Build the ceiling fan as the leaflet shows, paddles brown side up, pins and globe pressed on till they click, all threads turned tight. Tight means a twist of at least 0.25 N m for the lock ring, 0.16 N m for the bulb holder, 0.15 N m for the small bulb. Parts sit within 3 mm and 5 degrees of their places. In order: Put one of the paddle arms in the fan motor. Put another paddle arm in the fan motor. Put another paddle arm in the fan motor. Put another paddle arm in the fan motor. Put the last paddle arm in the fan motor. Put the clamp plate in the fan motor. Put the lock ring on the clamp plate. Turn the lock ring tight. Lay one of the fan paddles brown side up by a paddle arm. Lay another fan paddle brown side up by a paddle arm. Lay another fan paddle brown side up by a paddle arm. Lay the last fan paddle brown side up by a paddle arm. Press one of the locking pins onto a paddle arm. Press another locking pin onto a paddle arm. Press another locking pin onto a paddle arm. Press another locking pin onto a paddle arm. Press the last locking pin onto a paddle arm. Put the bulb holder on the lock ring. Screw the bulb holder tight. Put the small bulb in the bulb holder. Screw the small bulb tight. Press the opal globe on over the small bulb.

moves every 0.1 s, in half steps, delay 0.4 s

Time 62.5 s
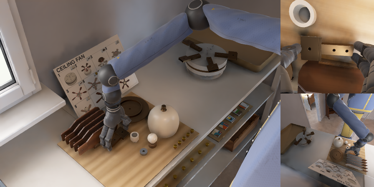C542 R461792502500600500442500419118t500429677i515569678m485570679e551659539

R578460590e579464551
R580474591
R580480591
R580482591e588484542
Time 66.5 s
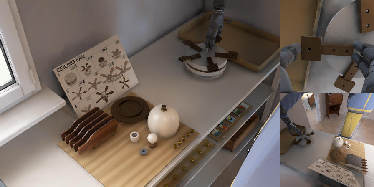C542 R599766663500600502446502416117t500429677i515569678m485569678e650640570

R499494494
hold
hold
hold
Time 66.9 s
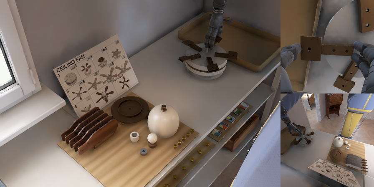C542 R599766663501600502446502416117t500429677i515569678m485569678e649640570

R501500494502498500500
R501504494504498500500
R501508494504500500500
R502508496
R502510496
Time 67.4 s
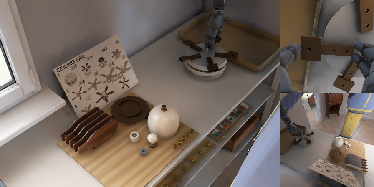C542 R599766662501600502446502416118t500429677i515569678m485569678e650639570

R500512496
hold
hold
hold
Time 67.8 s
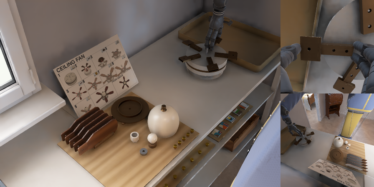C542 R599768662501600504447504416118t500429677i515569678m485569678e651640570

hold
hold
R500496496t500505501i500497501m500497501
Rt500501500i500500501m500500501
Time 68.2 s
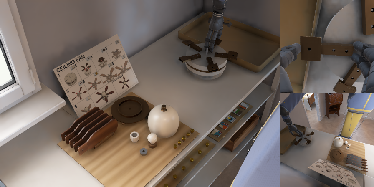C542 R599771662501600504447504415118t500429677i515569678m485569678e651641570

Rt500498500i500502500m500502500
Rt500497500i500503500m500503500
Rt500496500i500504499m500504499
Rt500495500i500507500m500506500
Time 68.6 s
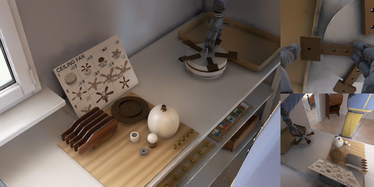C542 R599770662501600504447504415118t500428677i515569678m485569678e651641570

R502496496t500497500m500504500
Ri500503500
hold
Ri500499500
R500484496
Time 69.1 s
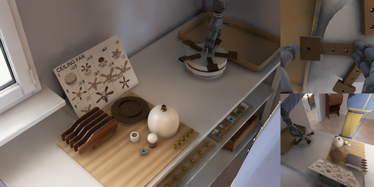C542 R599771662501600504447504415128t500423676i515573678m485573678e651641570

R500462496
R493434489500498500500t500497500i500503500m500504500
R480410476500496500500
R454416456500490500500m500503500
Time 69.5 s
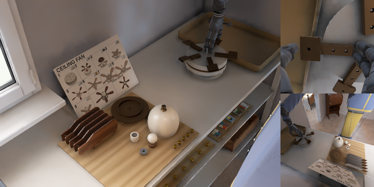C542 R599770662501600504447504415132t500422676i515576678m485576678e651641570

R426452430498484500500e492478501
R406488414498480500500e476488502
R400504410498478498500
R400510408498476500500
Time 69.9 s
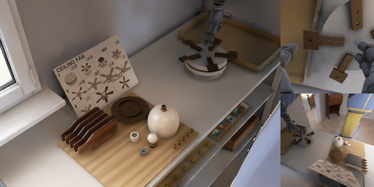C542 R596756659500600505449504414137t500419676i515579678m485579678e655635569

R404510408496478500500
R403510406496478500500e446502505
R403510406498478500500
R402508408498478500500
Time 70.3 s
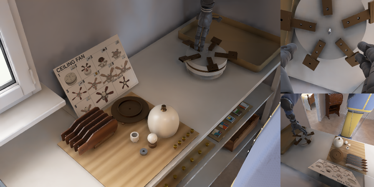C542 R575753641500600504463504407138t500419676i515579678m485580678e654630569

R404510410496478500500
R402510408496478502500e428506500
R404510410498478502500
R402508408498478500500
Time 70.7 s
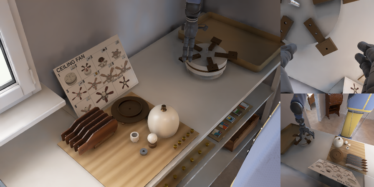C542 R554757621500600503479503402138t500419676i515579678m485580678e645630570

R404510410498478500500
R404510410498478500500e417510491
R404510410498478500500e406506486
R402508408498478500500
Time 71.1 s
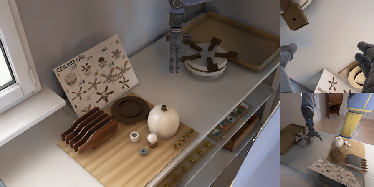C542 R532760602499600502496502400138t500419676i515579678m485580678e631630570

R402510408500478500500
R404510410500478500500
R402508410498478500500e399510469
R406514412498478500500
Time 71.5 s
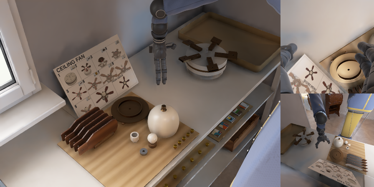C542 R511762582500600500513500401138t500419676i515579678m485580678e612631568

R413518419500480500500
R430528434500484502500
R454544456498490502500
R480550478498494502500
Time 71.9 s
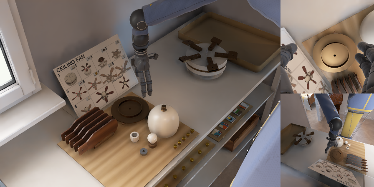C542 R489765563501600499529499404138t500419676i515579678m485580678e590633562

R493546489
R498528496
R500512496
R500500498502500500500
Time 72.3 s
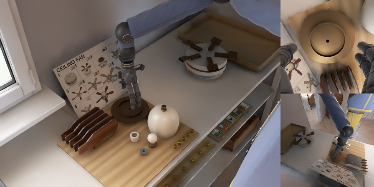C542 R476772552501600499539499408138t500419676i515579678m485580678e574639555

hold
hold
hold
hold
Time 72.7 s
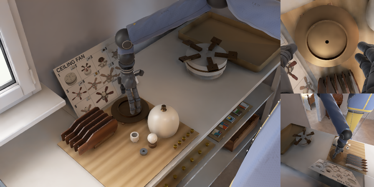C542 R475780550500600498540498408138t500419676i515579678m485580678e572644554

R502496498
hold
hold
hold
R500514498
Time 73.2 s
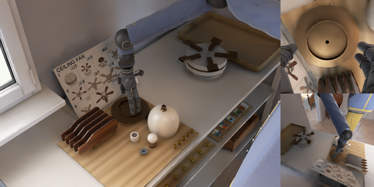C542 R475780551500600499540499408138t500419676i515579678m485580678e572644554

R500530498500502500500e483520491
R502538498e485524491
R500534496e491530493
R502528496e489526493
R502516498e492518495
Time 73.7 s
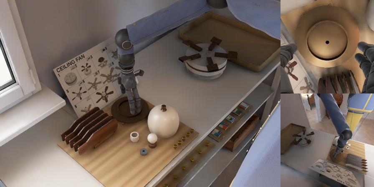C542 R475781551500600499540499408138t500419676i515579678m485580678e572645554

R500506498
hold
hold
Rt500506500i500495500m500496500
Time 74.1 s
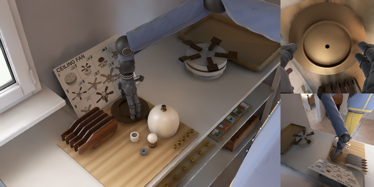C542 R475788551501600498539498408138t500419676i515579678m485580678e570649553

Rt500513500i500488500m500488500
hold
Ri500494500m500495500
Rt500495501i500498501
Rt500502502i500493501m500495501
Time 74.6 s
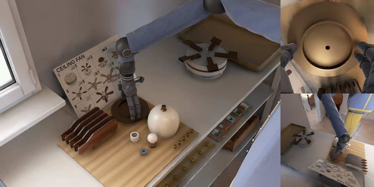C542 R475790551500600499539499408138t500419676i515579678m485580678e570650552

Rt500510503i500487502m500489502
Rt500518502i500484501m500485501
Rm500487501
Rt500520500i500483500m500485500
